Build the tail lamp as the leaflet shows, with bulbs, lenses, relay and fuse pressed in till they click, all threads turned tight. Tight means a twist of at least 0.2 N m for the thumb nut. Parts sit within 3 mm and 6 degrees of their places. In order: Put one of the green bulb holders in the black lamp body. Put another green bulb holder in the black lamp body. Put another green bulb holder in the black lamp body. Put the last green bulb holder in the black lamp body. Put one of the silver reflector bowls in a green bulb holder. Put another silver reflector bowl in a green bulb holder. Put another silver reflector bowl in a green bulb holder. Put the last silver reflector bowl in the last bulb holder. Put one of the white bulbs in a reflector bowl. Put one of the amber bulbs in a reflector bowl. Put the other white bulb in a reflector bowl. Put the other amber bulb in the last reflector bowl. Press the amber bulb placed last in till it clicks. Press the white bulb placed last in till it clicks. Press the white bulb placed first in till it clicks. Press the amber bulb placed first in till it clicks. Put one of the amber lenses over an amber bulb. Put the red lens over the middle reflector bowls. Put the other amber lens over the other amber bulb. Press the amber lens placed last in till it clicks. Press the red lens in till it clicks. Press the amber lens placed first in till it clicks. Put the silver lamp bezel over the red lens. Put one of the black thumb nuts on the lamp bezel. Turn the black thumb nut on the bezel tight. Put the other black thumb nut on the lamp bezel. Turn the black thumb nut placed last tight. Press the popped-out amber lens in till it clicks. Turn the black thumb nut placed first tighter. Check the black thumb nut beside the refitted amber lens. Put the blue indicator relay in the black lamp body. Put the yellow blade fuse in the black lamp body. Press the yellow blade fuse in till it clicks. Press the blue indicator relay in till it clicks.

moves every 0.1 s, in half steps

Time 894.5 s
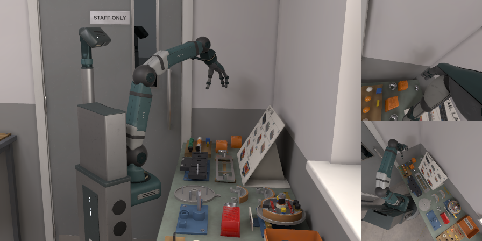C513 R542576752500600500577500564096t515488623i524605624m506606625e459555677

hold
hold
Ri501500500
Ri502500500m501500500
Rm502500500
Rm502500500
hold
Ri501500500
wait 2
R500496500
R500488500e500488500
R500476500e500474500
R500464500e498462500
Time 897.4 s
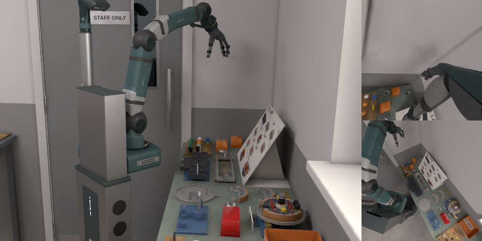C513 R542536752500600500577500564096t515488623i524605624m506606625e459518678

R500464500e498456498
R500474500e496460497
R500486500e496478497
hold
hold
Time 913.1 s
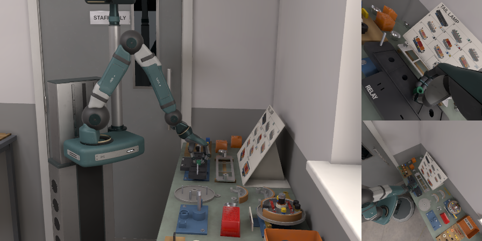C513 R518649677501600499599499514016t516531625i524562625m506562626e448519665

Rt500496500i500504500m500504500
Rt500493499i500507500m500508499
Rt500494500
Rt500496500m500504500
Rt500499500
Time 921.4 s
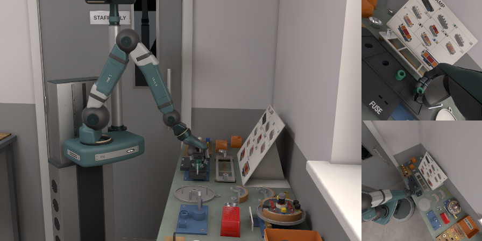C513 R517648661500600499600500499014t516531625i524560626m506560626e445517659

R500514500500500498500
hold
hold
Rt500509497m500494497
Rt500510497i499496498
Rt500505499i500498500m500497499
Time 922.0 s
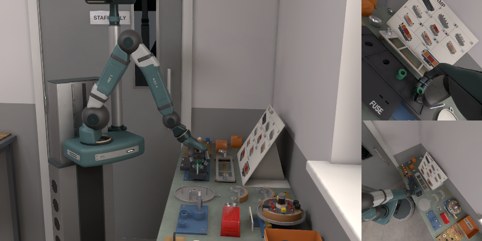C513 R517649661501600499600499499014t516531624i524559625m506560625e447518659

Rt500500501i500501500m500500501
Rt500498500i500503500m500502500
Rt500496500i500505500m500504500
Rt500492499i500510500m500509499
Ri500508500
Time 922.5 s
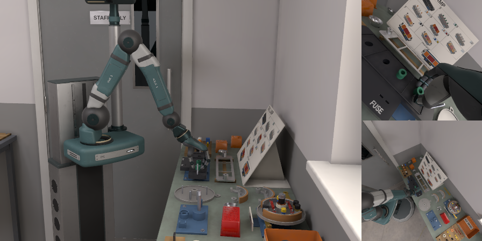C513 R517649661501600499600499499023t516527625i524565626m506565625e447518659

Rt500497500i500505500m500505500
hold
R500490500t500502500
R500476500
R498458512500496500500
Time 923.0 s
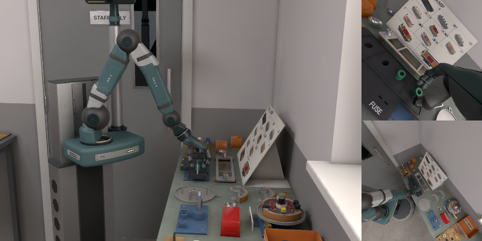C513 R517647661501600499600499499031t516524624i524570626m506570625e445517659

R499446532500492500500
R498448560500484500500
R497466591500476502500
R496484611500472502500
R494492619502470500500
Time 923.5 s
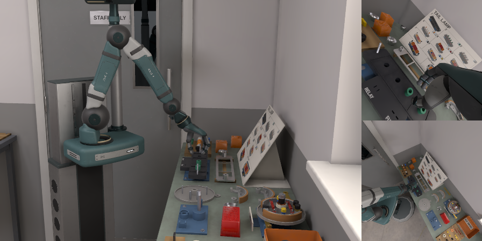C513 R516637678501600498599500515030t516524624i524570626m506570625e435514663

R494494623502470500500
R494496623502472500500
R494498623502472500500
R493498625502472500500
R491496624502474500500
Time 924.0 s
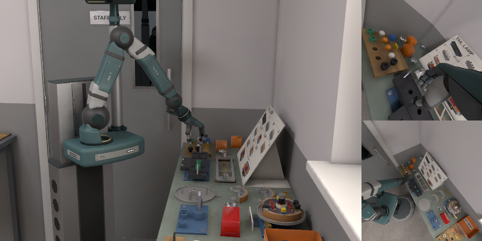C513 R515635708501600499592500540030t516524624i524570626m506570625e437515672

R493496625502474500500
R492498622502476500500
R492498622502478500500
R492496622502478500500
R492496622502478500500
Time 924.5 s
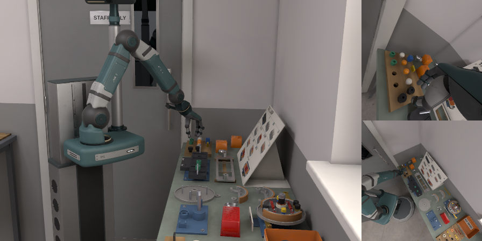C513 R514634738501600499581500559030t516524624i524570626m506570625e442519683

R492500620502480500500
R492504620502482500500
R492518610502484500500
R493538592502488500500
R496548562502492500500
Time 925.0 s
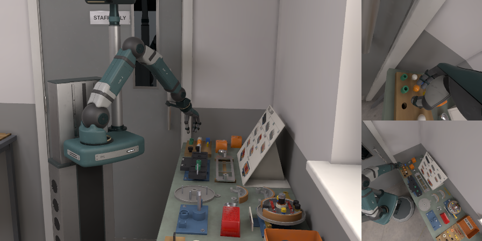C513 R513638766500600500571500570030t516524624i524570626m506570625e447527697

R497544532
R498528512
R497512504
hold
hold
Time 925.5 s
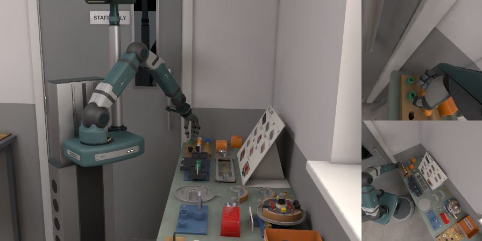C513 R512644771500600500570500571030t516524624i524570626m506570625e449532701

R500500498
hold
hold
hold
R500500498
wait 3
R500508500
R500518500
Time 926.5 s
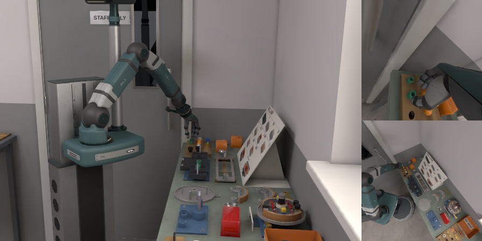C513 R512645770500600500570500571030t516524624i524570626m506570625e450532701

R500530500
R500536500
R500532500
R500522500
R498512500
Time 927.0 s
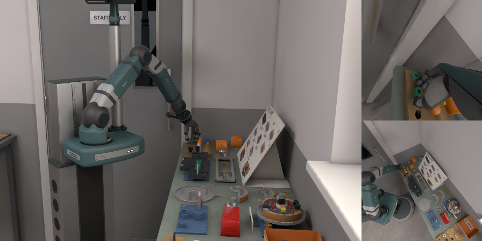C513 R512653771500600500570500571030t516524624i524570626m506570625e452536704

hold
hold
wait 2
Rt499505500i500494500m500495500
hold
Ri500494500m500495500
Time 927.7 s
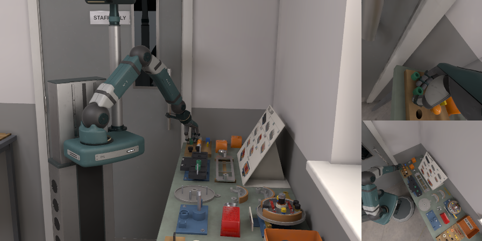C513 R512653771500600500570500571022t515528624i524565626m506566626e453536704

Rt500504500i500494500m500494500
R500500500t500504500i500494500m500495500
Rt500504500i500494500m500494500
Rt500501499i499498499m500499499
Rt501505499i499497499m500498499
Rt501510497i499496498m500497498
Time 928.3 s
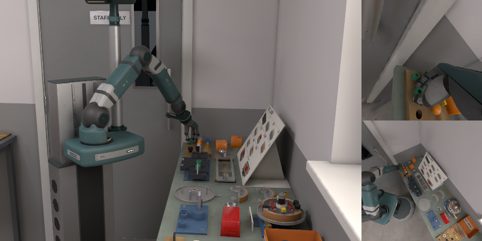C513 R512653771500600500570500571016t515529625i524560626m506561625e453536704

Rt501512497i499495498m500496498
R500498500i499494498
R500486500t501511497m500495498
R500470498
R499456492
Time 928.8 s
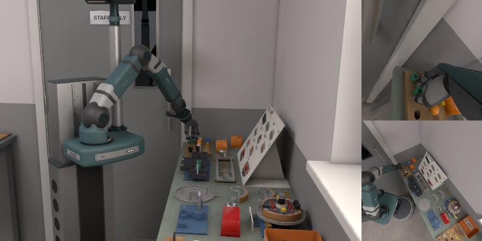C513 R512650771500600500570500571015t515531624i524560626m507561625e452534703

R497452481
R494454450500506500500
R490464417500510500500
R487476396500514500500
R488488389500516502500
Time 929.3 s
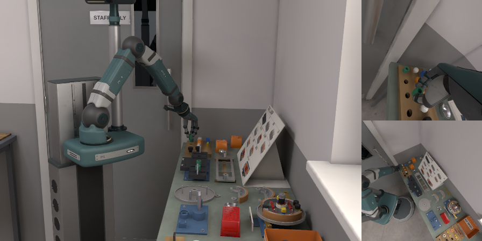C513 R510640755501600501575499567015t515531624i524560626m507561625e445524692

R493496383498518502500
R497498382498520500500
R502496381500522500500
R506494381498524500500
R512494378498524502500
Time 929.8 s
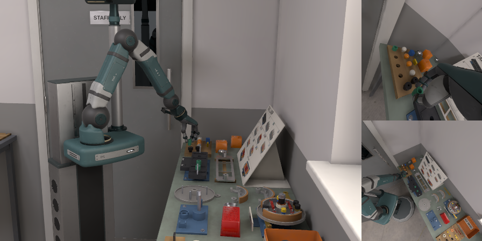C513 R509639726500600501586499552015t515531624i524560626m507561625e439517678

R520494380498526500500
R530494381498528500500
R536496384498530500500
R540506397500526502500
R539516413498522500500
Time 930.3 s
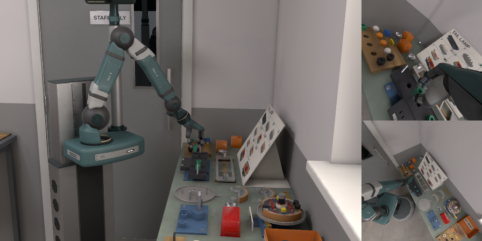C513 R516638698500600501596500530015t515531624i524560626m507561625e439515669

R528526444498514500500
R513530470
R504520487
hold
hold
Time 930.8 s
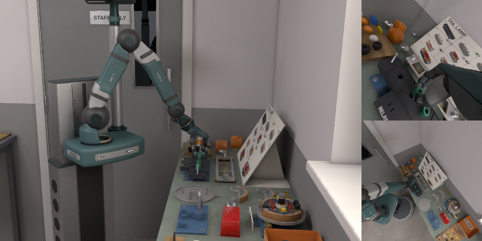C513 R520643690500600500597500524015t515531624i524560626m507561625e444517668

hold
R500512500
R500522500
R498526500
R500522500500500498500
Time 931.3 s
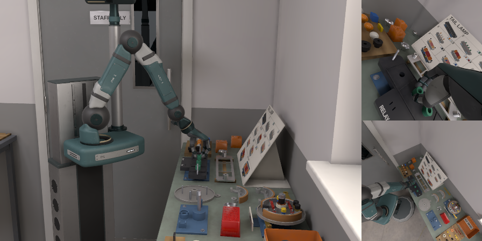C513 R520647690500600500597500524015t515531624i524560626m507561625e447519669

R498516500
R500506500t502511497
hold
hold
hold
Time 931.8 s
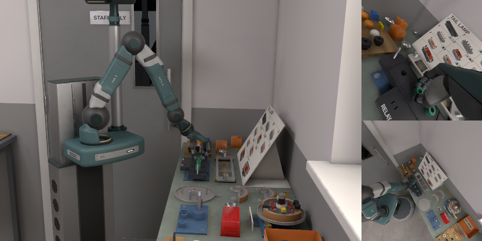C513 R519648690501600500597499524014t515531624i524560626m507561625e449520669

hold
Rt501506499i499497499m500498499
Rt499500500i500499500m500499500
Rt500498500i500502500m500502500
Rt500496500i500504500m500504500
Rt500493500i500510500m500509500
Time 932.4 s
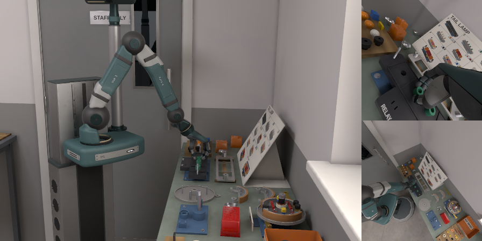C513 R519649690501600500597499524021t515528624i524563626m507563625e449520669

hold
Rt500497500i500505500m500505500
Rm500501500
R500492500
R500478500t500501500
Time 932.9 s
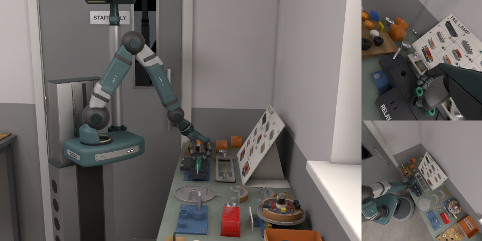C513 R520648690501600500597499524031t515524624i524570626m507570625e448520669

R497460508500498500500
R491446519500496500500
R479452541500490500500
R466472569500480500500
R462492591500474502500
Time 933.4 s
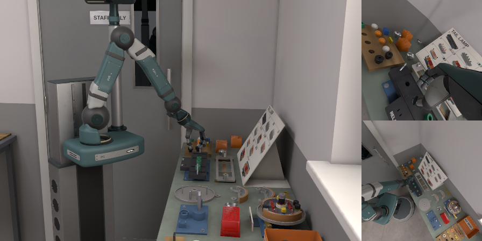C513 R514638700501600500594499534031t515524624i524570626m507569625e438515669

R466502604500474502500
R471506611502474500500
R475506615502474500500
R480508616500474500500
R489506616500476500500
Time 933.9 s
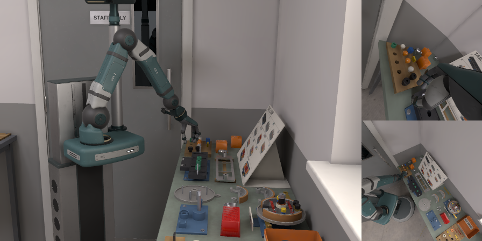C513 R509639728500600499584500555030t515524624i524570626m507569625e439517678

R495506617502478500500
R499506617502480500500
R503504616502482500500
R507504615502484500500
R511504613502486500500
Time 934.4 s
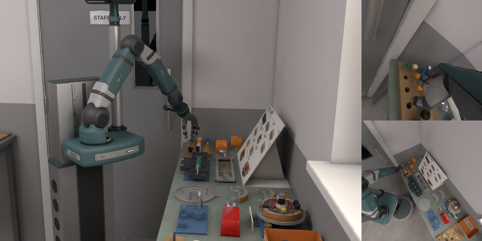C513 R510640757500600500574500568030t515524624i524570626m507569625e445524691

R511504613500486500500
R510506607500486500500
R510508595502490498500
R508512572502494498500
R505516545502496498500
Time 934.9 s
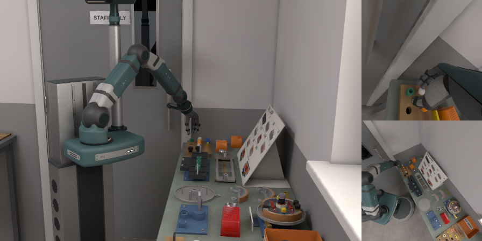C513 R513642780500600500567500574030t515524624i524570626m507569625e450534704

R502516523
hold
R498502502500500500500
hold
hold
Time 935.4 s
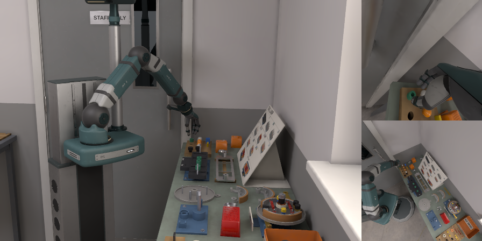C513 R513644782500600500567500575030t515524624i524570626m507569625e451536706

R500508500
R500518500
R500530500
R500536500
R500532498
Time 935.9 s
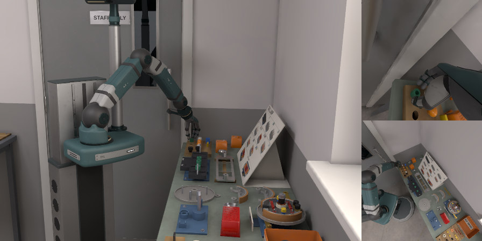C513 R513651782500600500567500575030t515524624i524570626m507569625e453539708

R500524498
hold
R498504500
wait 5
R500498502
hold
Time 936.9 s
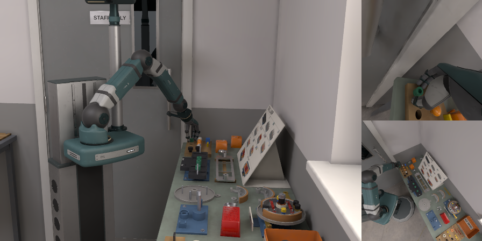C513 R513653782500600500567500575030t515524624i524570626m507569625e453541709

hold
hold
Rt500505500i500494500m500495500
hold
Rt500505500i500494500m500495500
Rt500505500i500493500m500495500
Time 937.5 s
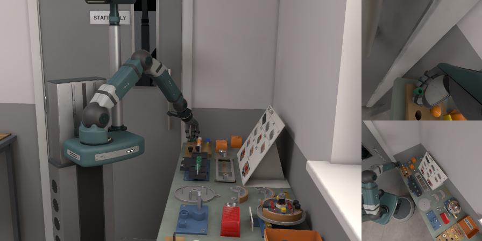C513 R513653782500600500567500575020t515529624i524564626m507564625e453541709

Rt500504500i500494500m500495500
Rt500502500i499493500m500495500
Rt500502499i499498499m500499499
Rt501507498i499497499m499498499
Rt501512497i499496498m499497498
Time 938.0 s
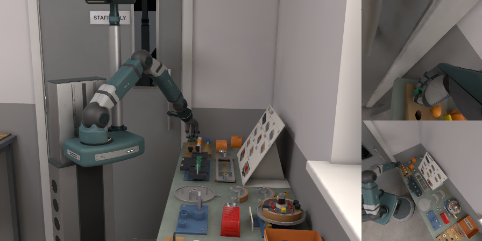C513 R513653782500600500567500575016t515530624i524559626m506562625e453541709

Rt501513497i499495498m499496498
R500492500i499494498m500495498
R500480500m500494498
R499466494
R501458484500502500500
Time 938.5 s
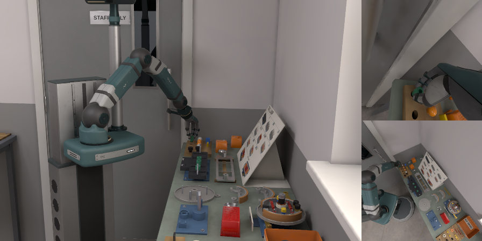C513 R513648781500600500567500575014t515532624i524559626m506562625e452539708

R504458462500504500500
R507464432500510500500
R509470408500514500500
R510472394500516500500
R512472391500516500500
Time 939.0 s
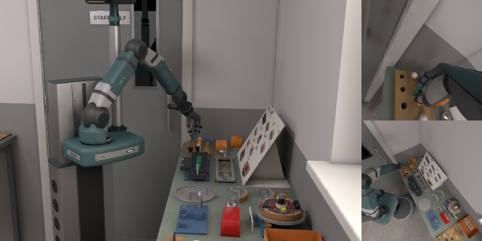C513 R515639761500600501574499567014t515532624i524559626m506562625e448528696

R513474389498518500500
R513474387498518502500
R513474387498520502500
R515474385500522500500
R515476385500522500500
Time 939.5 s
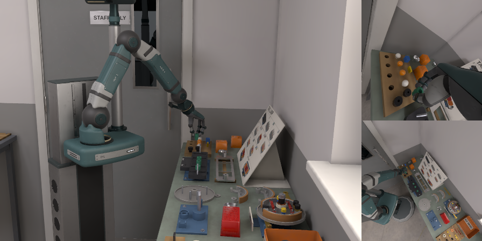C513 R518633733500600501585499553014t515532624i524559626m506562625e442519682

R513486385498522500500t499510497
R513500385498522502500
R513522399498522500500
R511546421500518500500
R509554447500512500500
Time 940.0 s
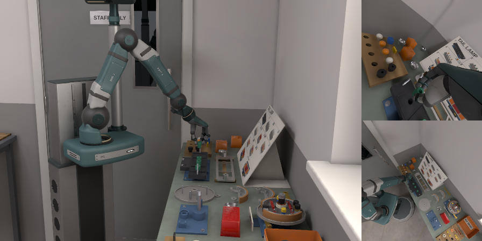C513 R520638709500600501593500537014t514532624i524559625m506562625e441517673

R505548472
R502530488
hold
hold
R500500498
hold
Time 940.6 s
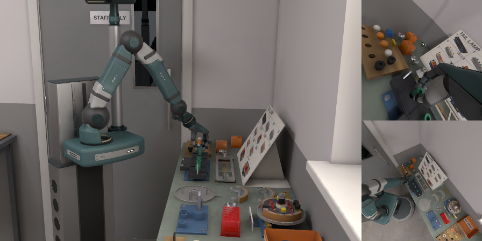C513 R521643707500600500594500535014t514532624i524559625m506562625e446519674

R500502500498498500500
R498504502498496500500
R498512502498496498500
R498520502
R500522500498498500500
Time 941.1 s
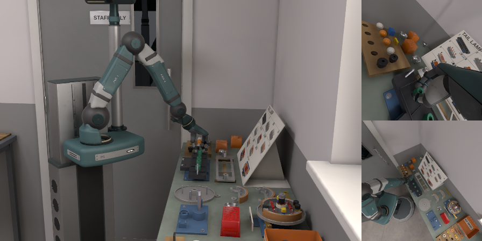C513 R520646707501600499593499538014t514532624i524559625m506562625e448520675

R500522500
R500516500
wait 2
Rt501508498i499497499m500496498
Rt500503500i500499500m500499500
Rt500499500i500501500m500501500
Rt500497500i500503500m500503500
Rt500495500i500505500m500505500
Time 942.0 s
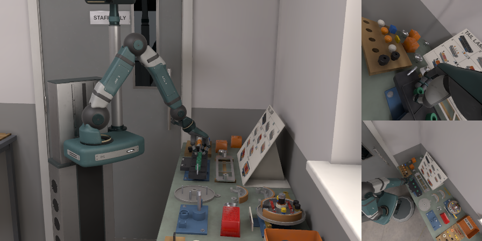C513 R521648707501600498592500538017t514530625i524560626m506563625e450522676

Rt501492500i500511500m500509500
Rt501495500i500509500m500506500
Ri500505500m500502500
hold
Rt500501500
R500498500
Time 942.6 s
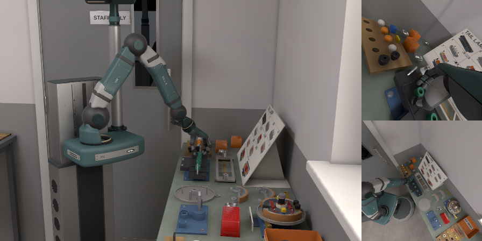C513 R521649707501600498592500538031t515524625i524570626m506569625e450522676

R500490500
R500482500
R500480500
R498482500
R500488500
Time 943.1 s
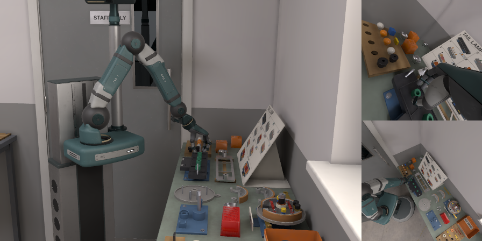C513 R520645707501600498592500538030t515524625i524569626m506569625e448520675

hold
hold
hold
R505490505500500500500t500489500i500511500m500511500
R514482514t500485500i500514500m500515500
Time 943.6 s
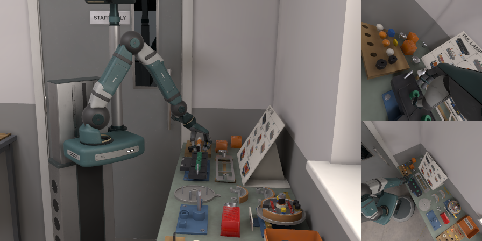C513 R521643707501600499592500538040t515520625i524575626m506574626e447520674

R531484532500496500500
R549492547500496500500
R563502561502494500500
R572506569502494500500
R575506573502494500500
